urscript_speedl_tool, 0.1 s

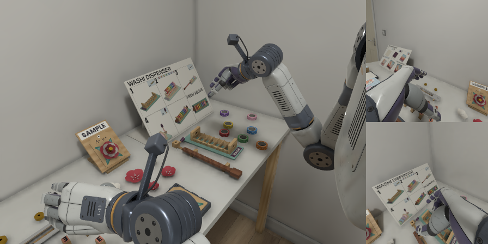R 90 322 788, -68 72 11, 15 -1 99, 45, tips 15 5 125, 15 85 126, 6 44 75, -10 40 66, -21 39 60. L -191 343 340, -34 61 72, 94 30 18, 96, tips 15 12 123, 21 -106 124, 4 -106 125, -13 -107 122, -28 -104 102. Base. Camera 597, -2 50 87, 100 3 0

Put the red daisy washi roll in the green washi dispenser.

speedl(in_tool([-0.140, 0.122, 0.079, 0.23, -0.13, -0.28]), a=5) # right
rq_move(148) # right
set_thumb([0.000, -0.033, 0.001]) # right
set_index([-0.005, 0.059, 0.005]) # right
set_middle([0.000, 0.000, 0.000]) # right
set_ring([0.000, 0.005, 0.011]) # right
set_little([-0.001, 0.005, 0.010]) # right
speedl(in_tool([0.000, 0.000, 0.000, 0.00, 0.00, 0.00]), a=5) # left
rq_move(0) # left
set_thumb([0.000, 0.000, 0.000]) # left
set_index([0.000, 0.000, 0.000]) # left
set_middle([0.000, 0.000, 0.000]) # left
set_ring([0.000, 0.000, 0.000]) # left
set_little([0.000, 0.000, 0.000]) # left
set_base([0.000, 0.000, 0.00])
